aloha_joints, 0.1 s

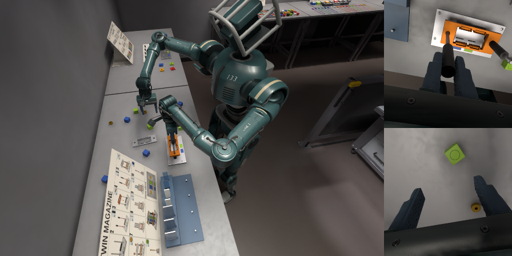R joints 104 60 -123 109 -90 68 -23, 422 -298 126, 0 0 -100, 94 -34 0, 72. L joints 81 19 -79 101 83 -99 -119, 416 18 208, 1 -1 -100, -34 -94 0, 17. Torso joints 500. Base. Camera 626 581 919, -34 -58 -74, -86 51 -1
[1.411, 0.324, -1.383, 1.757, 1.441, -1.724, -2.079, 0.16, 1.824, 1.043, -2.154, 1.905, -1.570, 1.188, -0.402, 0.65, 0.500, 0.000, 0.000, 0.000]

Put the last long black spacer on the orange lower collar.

[1.408, 0.314, -1.396, 1.753, 1.432, -1.726, -2.077, 0.08, 1.824, 1.043, -2.154, 1.906, -1.570, 1.188, -0.401, 0.65, 0.500, 0.000, 0.000, 0.000]
